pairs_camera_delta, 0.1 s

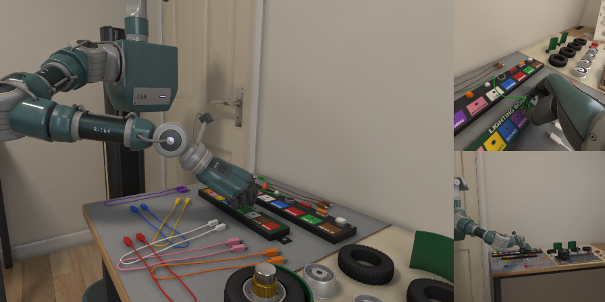R 41 115 656, 30 72 63, 86 9 -51, 5, tips 16 33 123, 15 61 125, 7 45 63, -10 43 56, -22 42 51. Base. Camera 293, 3 -98 -21

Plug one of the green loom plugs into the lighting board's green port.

position x=+0 y=-4 z=+0 grip=-1 thumb thumb_x=-1 thumb_y=+0 thumb_z=+1 index index_x=-1 index_y=+0 index_z=+0 middle middle_x=+0 middle_y=-1 middle_z=+5 ring ring_x=+0 ring_y=-2 ring_z=+6 little little_x=+0 little_y=-2 little_z=+5 | base forward=+0 left=+0 turn_left=+0.0
